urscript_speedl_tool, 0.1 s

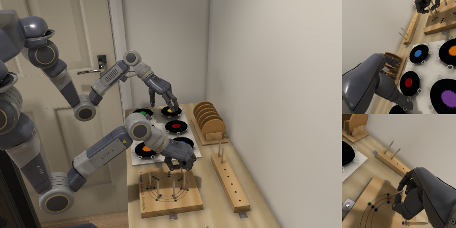R 23 633 717, 10 100 1, 98 -10 15, 2, tips 18 33 106, 19 56 107, 6 44 67, -10 41 60, -22 40 54. L -47 574 1044, 19 98 2, -79 14 59, 96, tips 15 12 123, 23 -106 124, 6 -106 125, -10 -40 66, -21 -39 60. Base. Camera 704, -1 50 86, 100 3 0

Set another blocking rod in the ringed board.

speedl(in_tool([0.004, 0.002, -0.043, 0.00, 0.00, 0.00]), a=5) # right
rq_move(231) # right
set_thumb([0.000, 0.000, 0.000]) # right
set_index([-0.005, 0.025, 0.003]) # right
set_middle([0.000, 0.000, 0.025]) # right
set_ring([0.001, -0.006, 0.026]) # right
set_little([0.005, -0.010, 0.021]) # right
speedl(in_tool([0.000, 0.000, 0.000, 0.00, 0.00, 0.00]), a=5) # left
rq_move(0) # left
set_thumb([0.000, 0.000, 0.000]) # left
set_index([0.000, 0.000, 0.000]) # left
set_middle([0.000, 0.000, 0.000]) # left
set_ring([0.000, 0.000, 0.000]) # left
set_little([0.000, 0.000, 0.000]) # left
set_base([0.000, 0.000, 0.00])
